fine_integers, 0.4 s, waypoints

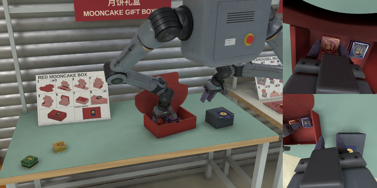R 279 -190 149, 39 16 -91, 7 -99 -15, 41. L 364 67 23, 34 0 -94, 0 -100 0, 60. Base. Camera -854 798 775, 83 -42 -37, -46 -89 -1
27851,-18997,14929,-29190,-552,-5990,4051,36400,6676,2251,30944,-52,5403,5971,0,0,0

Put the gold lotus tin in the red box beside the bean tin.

27855,-18992,14934,-29189,-551,-5992,4051,36397,6669,2951,30920,-35,5407,7633,1,6,0
